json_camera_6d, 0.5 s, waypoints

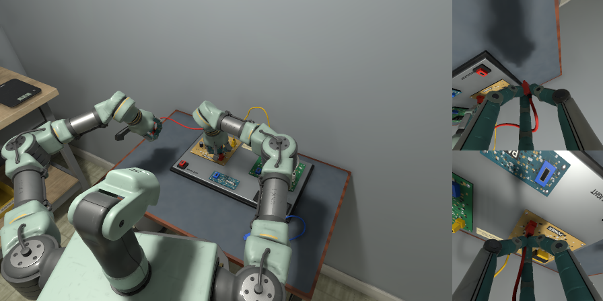R -21 -3 1152, 16 45 88, -88 -34 34, 0, tips 0 -8 144, 6 4 143, -5 2 142. L -267 -71 1111, 21 25 94, -90 -33 29, 6, tips 0 11 147, 7 -9 146, -5 -9 146. Base. Camera 1744, 1 -71 -71
{"right": {"position": [-0.021, -0.003, 1.152], "rotation": [-0.452, 0.823, -0.345, -0.878, -0.340, 0.337], "gripper": 0.000, "thumb": [0.000, -0.008, 0.144], "index": [0.006, 0.004, 0.143], "middle": [-0.005, 0.002, 0.142]}, "left": {"position": [-0.267, -0.071, 1.111], "rotation": [-0.380, 0.912, -0.156, -0.900, -0.326, 0.290], "gripper": 0.006, "thumb": [0.000, 0.011, 0.147], "index": [0.007, -0.009, 0.146], "middle": [-0.005, -0.009, 0.146]}, "base": [0.000, 0.000, 0.000]}

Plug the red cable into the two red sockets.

{"right": {"position": [-0.020, 0.002, 1.156], "rotation": [-0.451, 0.824, -0.343, -0.877, -0.339, 0.340], "gripper": 0.032, "thumb": [0.000, 0.018, 0.125], "index": [-0.024, -0.014, 0.114], "middle": [0.024, -0.013, 0.115]}, "left": {"position": [-0.267, -0.071, 1.112], "rotation": [-0.380, 0.912, -0.156, -0.900, -0.325, 0.290], "gripper": 0.028, "thumb": [0.000, -0.026, 0.117], "index": [-0.007, 0.019, 0.129], "middle": [0.008, 0.019, 0.128]}, "base": [0.000, 0.000, 0.000]}
